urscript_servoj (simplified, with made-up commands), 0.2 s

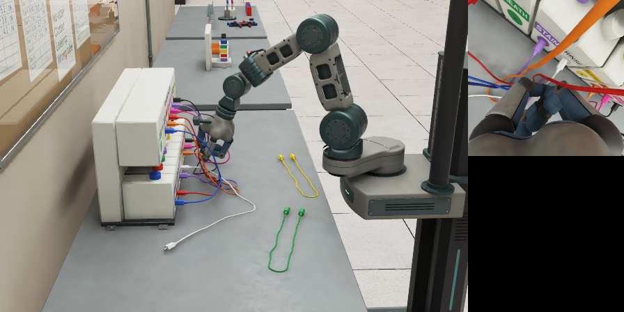R joints -34 61 11 121 -8 25 76, 591 -63 79, 39 -6 -92, -16 -99 0, 5, tips 0 5 148, -23 0 93, 0 29 158, 16 0 122. Torso joints 575. Base. Camera 565 1698 789, -3 -93 -37, -100 4 -1
servoj([-0.5848, 1.0650, 0.1981, 2.1138, -0.1411, 0.4388, 1.3327])
rq_move(248)
set_thumb([0.000, 0.005, 0.148])
set_index([-0.023, 0.000, 0.093])
set_middle([0.000, 0.029, 0.158])
set_ring([0.016, 0.000, 0.122])
set_torso([0.575])
set_base([0.000, 0.000, 0.0000])

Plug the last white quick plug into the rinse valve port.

servoj([-0.5950, 1.1700, 0.0317, 2.2779, -0.1803, 0.4559, 1.2634])
rq_move(249)
set_thumb([0.000, 0.006, 0.147])
set_index([-0.024, 0.000, 0.098])
set_middle([0.000, 0.029, 0.157])
set_ring([0.024, 0.000, 0.106])
set_base([0.000, 0.000, -0.0002])
